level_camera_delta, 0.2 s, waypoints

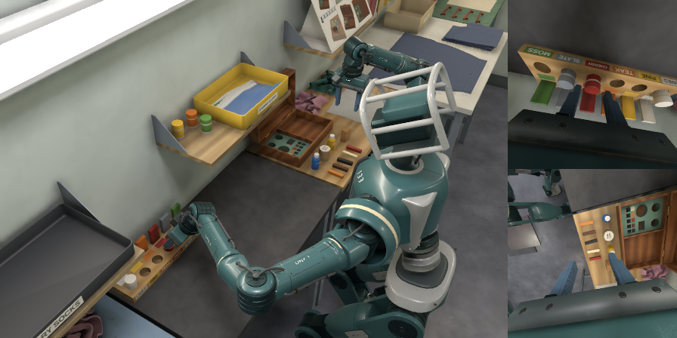R 325 876 1383, 0 100 1, -85 0 53, 58. L -240 1080 947, -49 82 29, -52 -1 -85, 41. Base. Camera 1958, 0 65 76, 100 0 0

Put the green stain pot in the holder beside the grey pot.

R500500500 L588417488501500500503 B500500500
